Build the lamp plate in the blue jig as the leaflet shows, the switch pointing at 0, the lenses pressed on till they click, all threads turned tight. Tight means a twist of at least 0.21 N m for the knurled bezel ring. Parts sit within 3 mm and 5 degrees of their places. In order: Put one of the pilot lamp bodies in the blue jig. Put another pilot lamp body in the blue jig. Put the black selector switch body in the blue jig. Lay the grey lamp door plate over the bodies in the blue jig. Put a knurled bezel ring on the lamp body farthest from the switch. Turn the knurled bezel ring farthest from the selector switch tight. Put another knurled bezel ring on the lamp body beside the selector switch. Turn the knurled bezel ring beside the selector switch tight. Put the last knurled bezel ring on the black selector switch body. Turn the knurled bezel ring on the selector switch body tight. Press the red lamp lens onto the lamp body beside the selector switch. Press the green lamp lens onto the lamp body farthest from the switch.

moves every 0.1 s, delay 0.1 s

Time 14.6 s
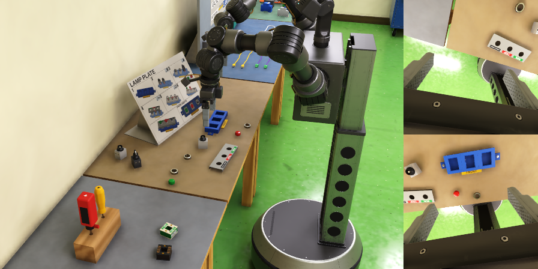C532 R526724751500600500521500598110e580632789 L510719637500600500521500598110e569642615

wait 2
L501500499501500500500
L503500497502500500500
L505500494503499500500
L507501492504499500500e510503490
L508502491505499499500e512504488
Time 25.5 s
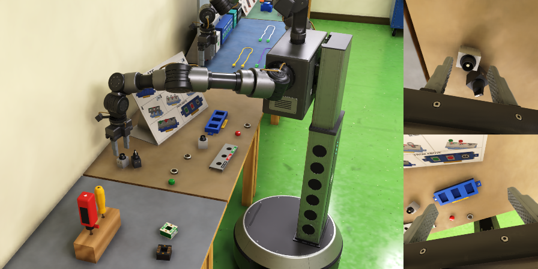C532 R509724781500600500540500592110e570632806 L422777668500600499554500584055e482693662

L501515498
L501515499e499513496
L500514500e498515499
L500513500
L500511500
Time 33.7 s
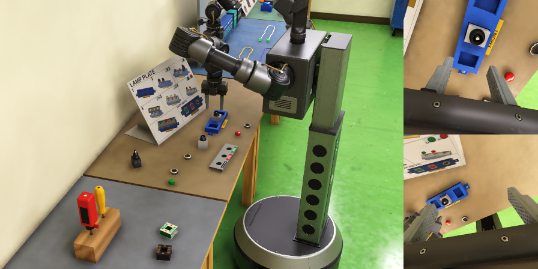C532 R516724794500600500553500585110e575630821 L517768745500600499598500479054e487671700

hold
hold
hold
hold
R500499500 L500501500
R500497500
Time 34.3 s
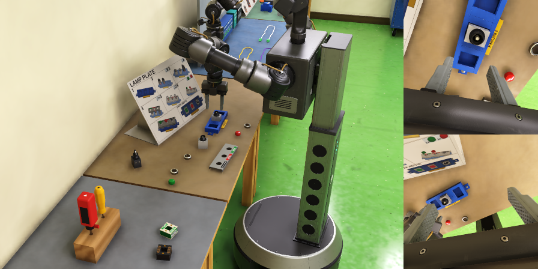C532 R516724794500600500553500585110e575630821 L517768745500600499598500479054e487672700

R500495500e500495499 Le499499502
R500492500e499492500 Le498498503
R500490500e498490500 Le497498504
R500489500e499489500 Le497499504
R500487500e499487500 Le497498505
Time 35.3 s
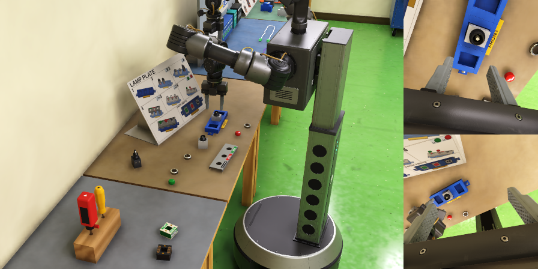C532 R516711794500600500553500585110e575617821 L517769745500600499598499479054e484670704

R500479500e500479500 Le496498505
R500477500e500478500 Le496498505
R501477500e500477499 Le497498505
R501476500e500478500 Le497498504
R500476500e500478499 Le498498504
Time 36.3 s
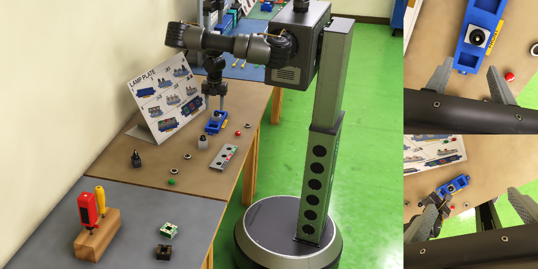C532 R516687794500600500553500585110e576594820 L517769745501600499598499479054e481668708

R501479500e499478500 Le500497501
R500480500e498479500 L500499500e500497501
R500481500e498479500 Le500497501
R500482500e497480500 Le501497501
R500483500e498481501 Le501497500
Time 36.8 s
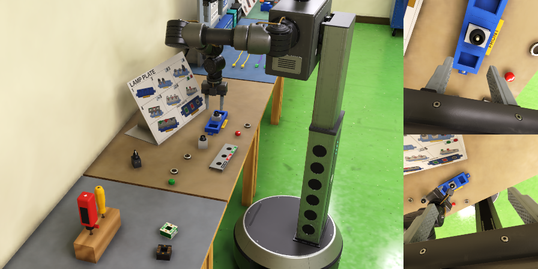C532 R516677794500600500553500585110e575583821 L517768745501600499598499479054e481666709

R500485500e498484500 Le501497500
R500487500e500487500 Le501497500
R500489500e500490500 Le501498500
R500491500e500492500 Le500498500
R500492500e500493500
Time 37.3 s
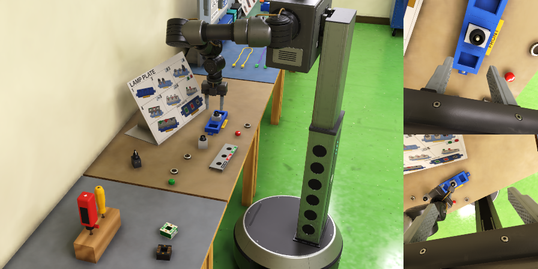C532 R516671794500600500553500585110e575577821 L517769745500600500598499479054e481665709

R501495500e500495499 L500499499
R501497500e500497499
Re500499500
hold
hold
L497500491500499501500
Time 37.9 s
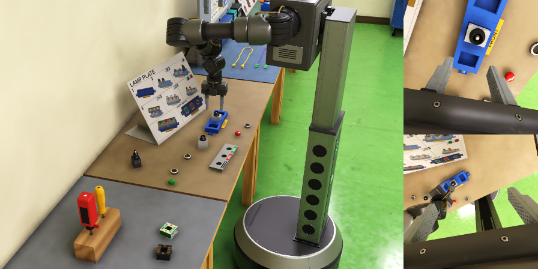C532 R516670794500600500553500585110e575575821 L517768745500600500598499479054e481665709

L493502479501497501500
L488504463501495500500
L485505452500494500500e491507442
L483506445500493500500e495511430
L482507444500493500500e500508428
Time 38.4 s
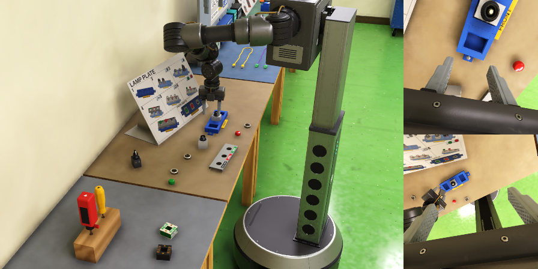C532 R516670794500600500553500585110e575575821 L512770729500600500599500486054e479668686

L482508446500493500500e505508424
L484509450500493500500e511509428
L488510461500495500500
L492509474500497500500
L496505488
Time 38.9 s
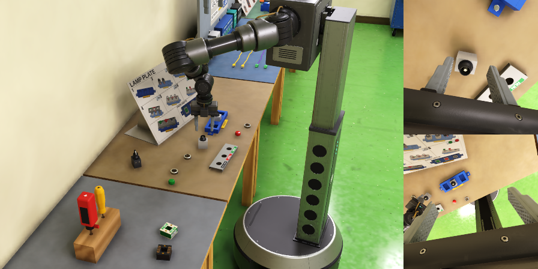C532 R516670794500600500553500585110e575575821 L505775705500600500600500497054e484672656

L498502496
hold
hold
hold
L500508500
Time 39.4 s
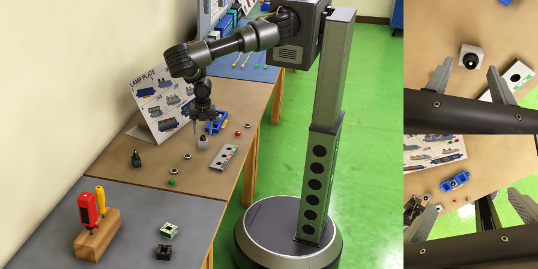C532 R516670794500600500553500585110e575575821 L504776703500600500600500498054e484672655

L500516500
L500521500
L500521501
L500518501
L500512500
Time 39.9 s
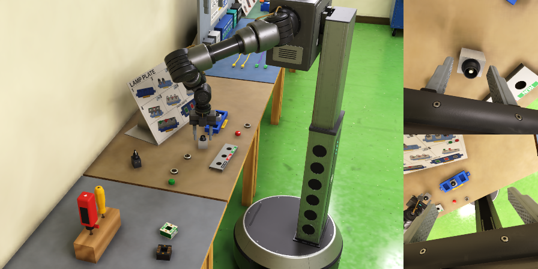C532 R516670794500600500553500585110e575575821 L504784703500600500600500498054e486678656

L501506499
hold
hold
L500499500500499500460
L500500501500499500460
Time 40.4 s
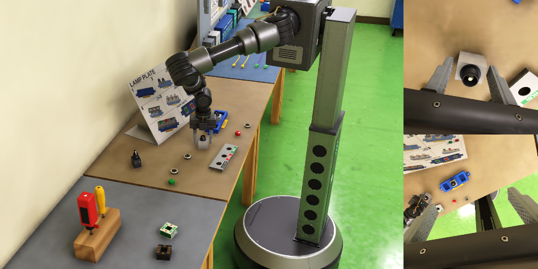C532 R516670794500600500553500585110e575575821 L504787702500600500600500498054e486680656

L500500501500500500460
L500500500500500500460
L500499500500500500490
L500499500500500500490
L500500500500500500490
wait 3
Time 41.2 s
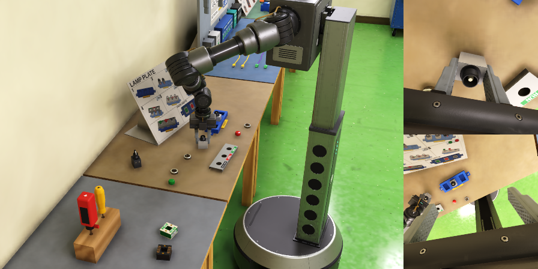C532 R516670794500600500553500585110e575575821 L504787703500600500600500499039e486680656

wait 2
L501490502500501500500
L503480506500502500500
L507475521500504500500e490485524
L513477537499508500500
L517484551499511500500
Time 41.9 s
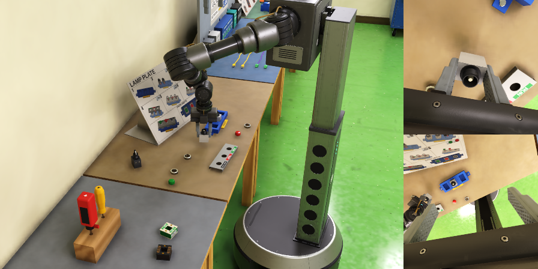C532 R516669794500600500553500585110e575575821 L507778710500600501600500493039e482675665

L519492556499512500500
L519499555500511500500
L517502550500511500500e503506560
L514505538500508500500e505507545
L509506525501506500500e506506530
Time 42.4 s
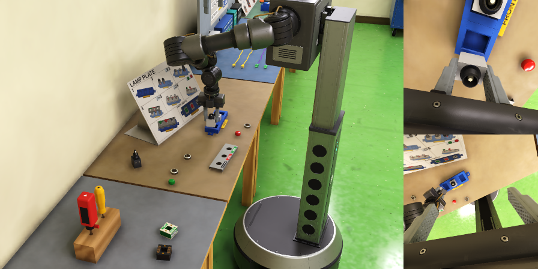C532 R516670794500600500553500585110e575575821 L515777736500600499597500474039e481678695

L505505512
hold
hold
hold
hold
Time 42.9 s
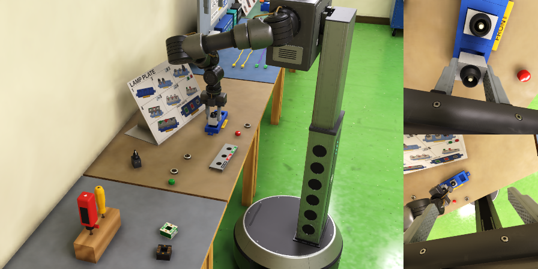C532 R516670794500600500553500585110e575575821 L516779739500600501596500471039e482679698

L500501501
L500503502499500500500
L500506501
L500507500
L500509500
L500510500
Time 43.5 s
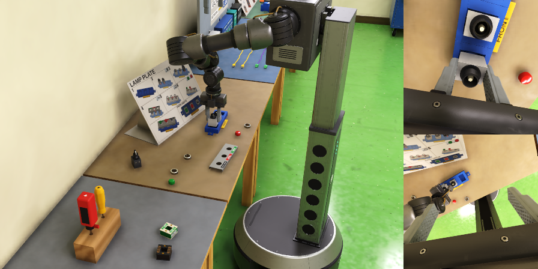C532 R516670794500600500553500585110e575575821 L516781740500600500596500471039e483681699

L501511499
L500510500
L500506500
hold
hold
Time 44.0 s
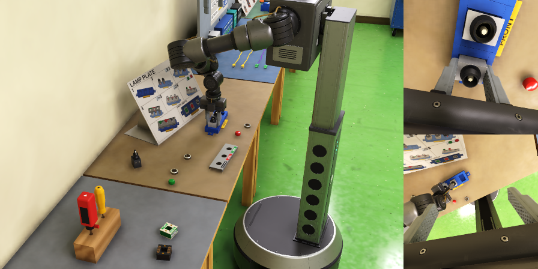C532 R516670794500600500553500585110e575575821 L516785740500600500596500472039e483684699

L500501500500500500511
hold
hold
hold
L500498500
L500490500
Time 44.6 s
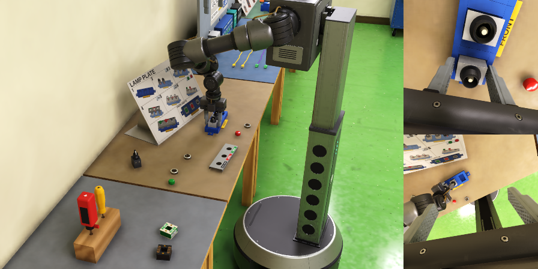C532 R516670794500600500553500585110e575575821 L516786740500600500596500472050e483684698

L500481500
L497473497500501500500
L491470492500503500504
L478474481500506500500e490471474
L465479469500510500500
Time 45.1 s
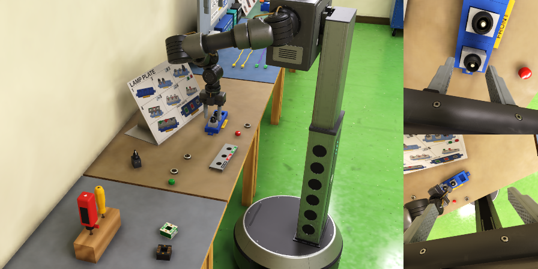C532 R517670794500600500553500585110e575575821 L513774737500600500595500469051e480674693

L456487462500513500500
L454493460500514499500
L452497459500514500500
L452498459500514500500e505486452
L453499459500515500500e506485460
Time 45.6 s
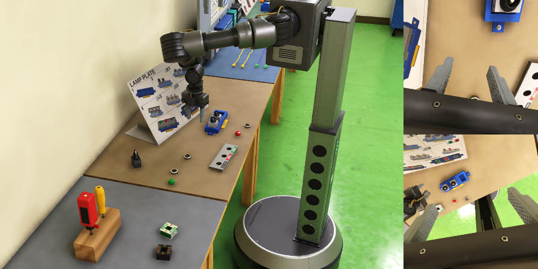C532 R516670794500600500553500585110e575575821 L491769718500600500585500448054e480664666

L453499460500515500500e507488465
L452500459500515500500e509497466
L452500459500514500500e510502469
L453500458500514500500e507500478
L453500459500514501500
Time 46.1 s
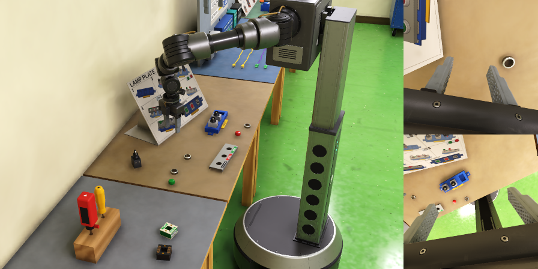C532 R516669794500600500553500585110e575575821 L467769696501600500570500428054e485662650

L452500460500515501500
L453499461500515501500
L454501460499514501500e500505502
L457503463500513501500e498509507
L466505471500510500500e499512510
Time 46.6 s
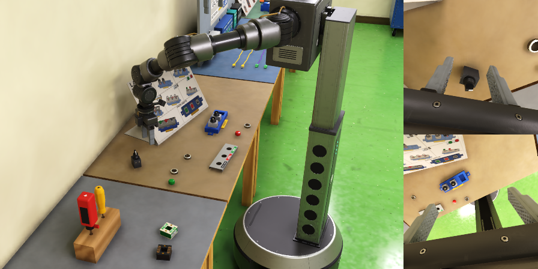C532 R516669794500600500553500585110e575575821 L444769675500600500549500413054e485663650

L477506480500507500500e498514510
L489504492499504501500e498510506
hold
L500500501
hold
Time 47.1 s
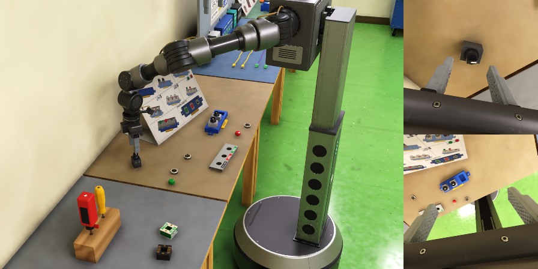C532 R516670794500600500553500585110e575575821 L435771668500600500541500409054e484667652

hold
L501511499
L501523499
L501531500500500499500
L500531501
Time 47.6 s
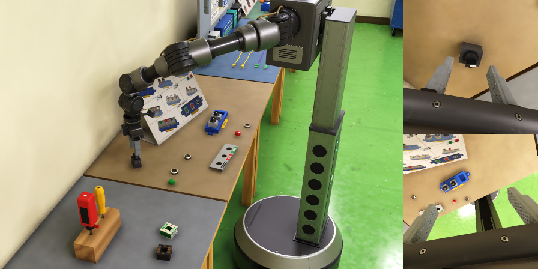C532 R516670794500600500553500585110e575575821 L436777668500600500541500409054e484672656

L500525500
L501517500
L500507500
L500502500
hold
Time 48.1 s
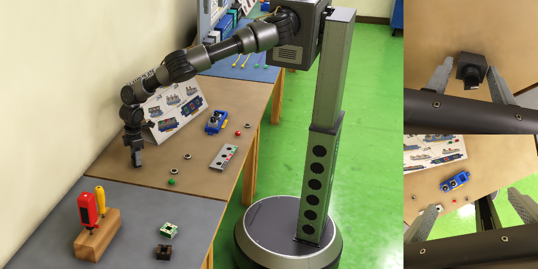C532 R516670794500600500553500585110e575575821 L435787668501600500541500409054e484679660

L501500500500500500460
L500500500500500500460
L500500500500500500460
L500500500500500500460
L501500500500500500490
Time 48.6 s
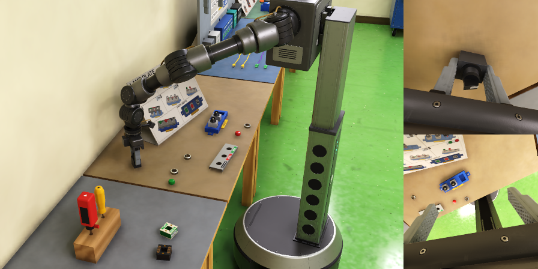C532 R516670794500600500553500585110e575575821 L435787668500600500541500409039e485679660

L501500500500500500490
L500500500500500500490
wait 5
L501488501
L503476504500502500500
L510463511500508500500
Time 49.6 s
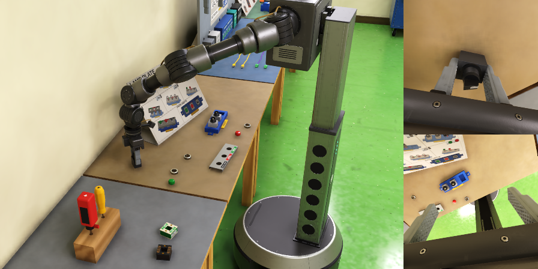C532 R516670794500600500553500585110e575575821 L436784668500600500541500409039e484675657

L520459522500514500500
L528463534500521500500
L535473543501526499500e498475495
L538484548500530499500e496482506
R499500501 L537492550500531499500e494490515
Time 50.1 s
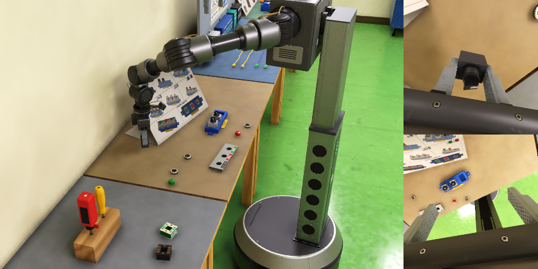C532 R517670794500600500553500585110e575575821 L448767683500600500509500400039e484661651

L537497552500531499500e492495523
L537499552500530499500e491498529
L537500552500530500500e491499534
L537499552501531500500e492499536
L538500552501531499500e493499541
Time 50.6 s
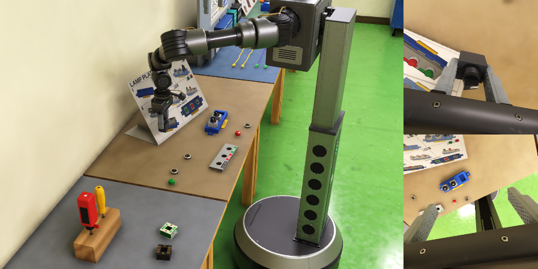C532 R516669794500600500553500585110e575575821 L466766710500600499456499410039e480659666

L537500550500530499500
L538500550500530500500
L539500549500531500500
L541500547500531500500
L543499547500531499500e505500555
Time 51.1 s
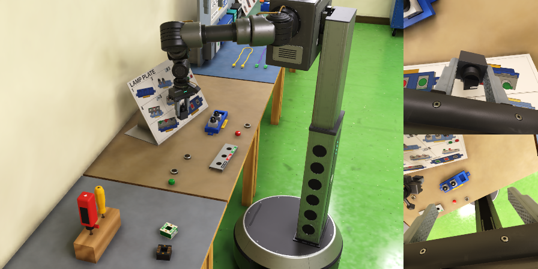C532 R516670794500600500553500585110e575575821 L485766735500600500416500446039e478660690

L545500545500531499500e508499555
L546501543501530500500
L548504540501530500500
L550508537500529500500
L548515532500527500500
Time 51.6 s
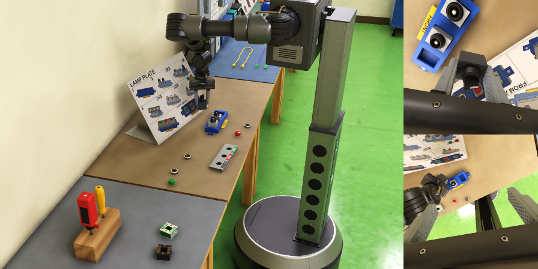C532 R516670794500600500553500585110e575575821 L508768758500600500400500498039e484662718

L544522527500524500500
L530525517500516500500
L516523509500509500500
L505514502
L501505500
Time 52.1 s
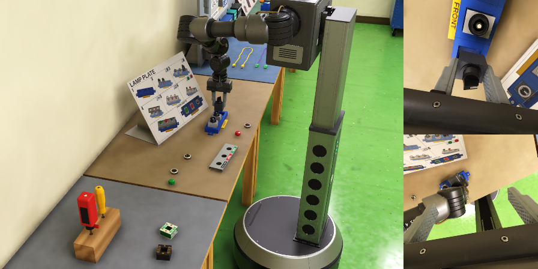C532 R516670795500600500553500585110e575575821 L524778768500600499404500528039e492672732

hold
hold
hold
L501501500
L501503499
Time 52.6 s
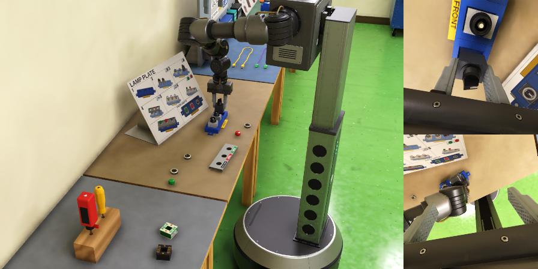C532 R516670794500600500553500585110e575575821 L524779768500600500404500528039e492672732

L501505499
L500506499
L500508500500501500500
L500510500
L500511500
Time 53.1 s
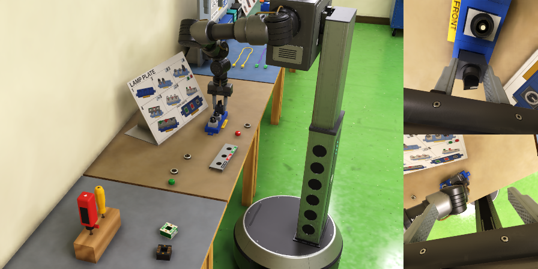C532 R516670794500600500553500585110e575575821 L524782768500600500404500529039e493675732

L500510500
L500506500
hold
hold
hold
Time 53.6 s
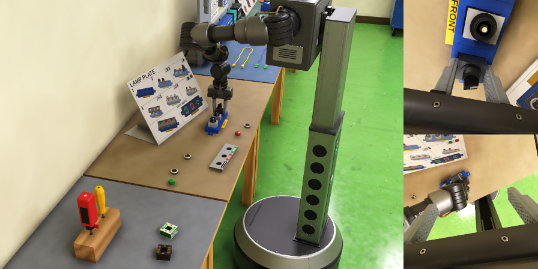C532 R516669794500600500553500585110e575575821 L524785768500600500404500529039e493677732

L500501500500500500511
hold
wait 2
L500498500
L500490500
L500480500e496481502
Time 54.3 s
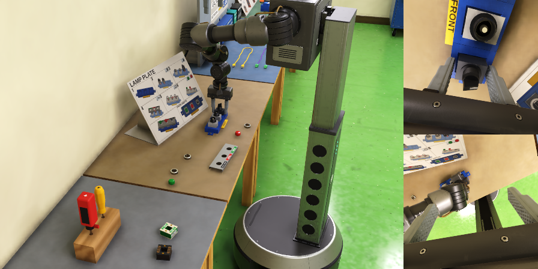C532 R516670794500600500553500585110e575575821 L524785768500600500404500529050e493676731

L500473499
L501472495500500500522
L501476478
L500482458500501499500
L500488444500502499500
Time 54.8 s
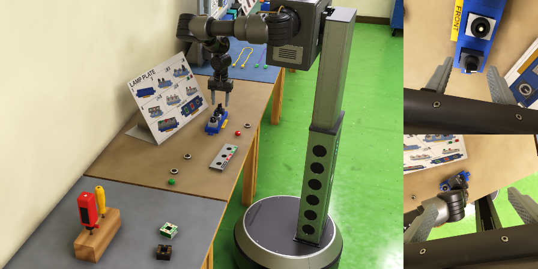C532 R516670795500600500553500585110e575575821 L525773762500600500404500529068e488666726

L500494437500502500500e480501454
L500497436499503500500e483511448
L501499437e485519439
L501500437500502500500e489519433
L501501436500502500500e494518428
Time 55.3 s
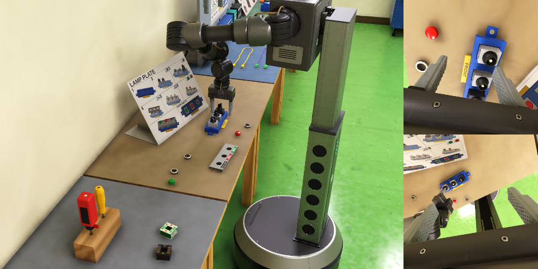C532 R516670794500600500553500585110e575575821 L525770731500600500405500533072e480671697

L500501435500503500500e500515422
L500502436499503500500e505512419
L501504436499502500500e513508415
L501509438500502500500e525507407
L502517443500502499500e538511405
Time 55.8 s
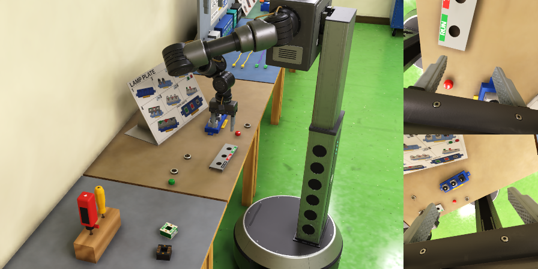C532 R516670794500600500553500585110e575575821 L526771698500600500407500537072e486677654

L501525450500502500500e542511418
L500527465
L499524482
L499515495
hold
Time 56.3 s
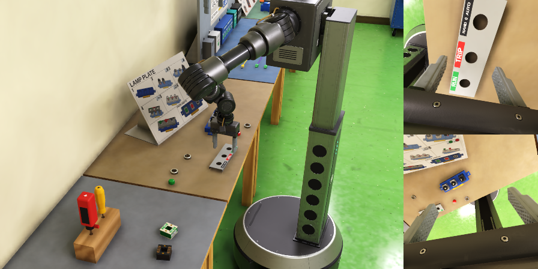C532 R516669794500600500553500585110e575575821 L526783679500600500408500539072e500682630

L500500502500500500500
hold
hold
L500510500
L500519501
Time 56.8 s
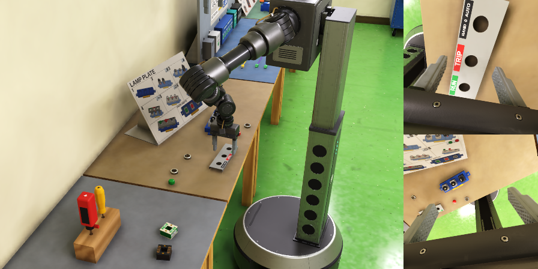C532 R516669794500600500553500585110e575575821 L526784680500600500408500539072e500683630

L500521501
L500515500
L500508500
hold
hold
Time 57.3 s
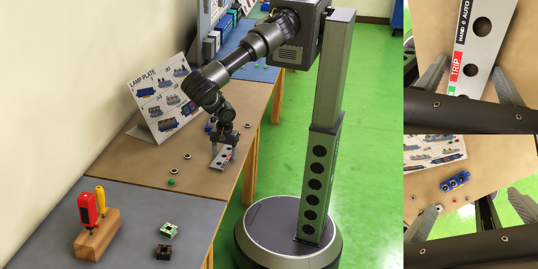C532 R516670794500600500553500585110e575575821 L526792680500600500408500539072e501687631

L500500500500500500460
L500500500500500500460
L500500500500500500460
L500499500500500500460
L500499500500500500490
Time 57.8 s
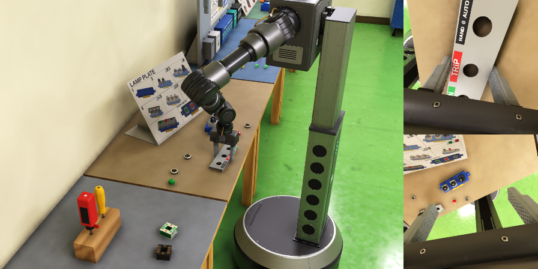C532 R516670794500600500553500585110e575575821 L526792680500600500408500539058e501687631

L501500500500500500490
L501500500500500500490
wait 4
L499487501500499500500
L498473503500496500500
L495458512500487500500
L493452521499475500500e474476526
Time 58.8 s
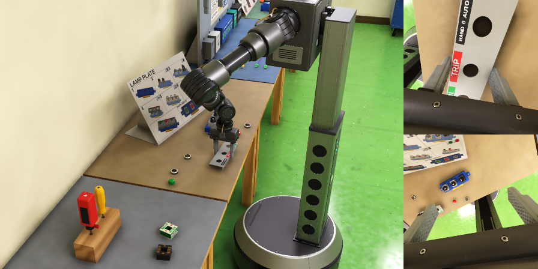C532 R516670794500600500553500585110e575575821 L525785680500600500406500535058e499682631

L491458530499464500500e468478542
L490470536499456500500e468482552
L494482539499451500500
L498489541499448500500
L503495541500445500500
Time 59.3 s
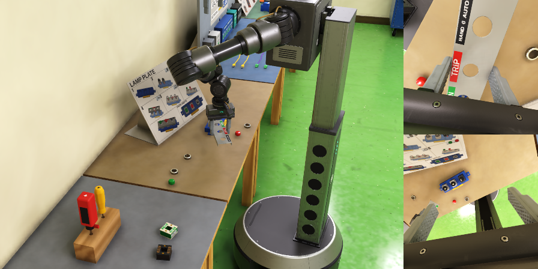C532 R516670794500600500553500585110e575575821 L522768697500600500406500465058e485675656

L507498541500443501500e487501563
L511499541500443501500e491501566
L514499542500442500500e495500565
L516499542500442500500
L517499541500443500500
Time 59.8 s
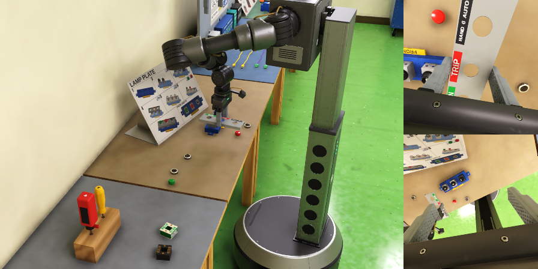C532 R516670794500600500553500585110e575575821 L526768718500600500479500402058e480675688

L518499540500442500500
L518499540500442500500
L517500539500443500500e513499550
L515501540500444500500e514491550
L511503535500451500500e513492540
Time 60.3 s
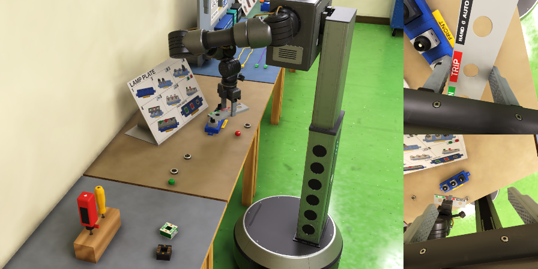C532 R516669794500600500553500585110e575575821 L534768738500600500572500431058e485675715

L507505526500464500500e510500524
L504505515500477500500e506504512
L502503506e503503505
L500500501501497500500e502501501
L500499500e500500499
